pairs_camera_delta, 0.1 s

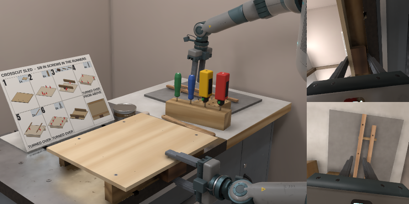R 211 -101 1957, -8 92 39, 71 -22 66, 38. L 51 195 1231, -73 -22 64, -1 95 32, 70. Base. Camera 624, 1 -95 -32

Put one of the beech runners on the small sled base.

R: position x=+1 y=+11 z=+3 | L: position x=+0 y=+0 z=+0 rotation rx=+0.1 ry=+0.0 rz=+0.0
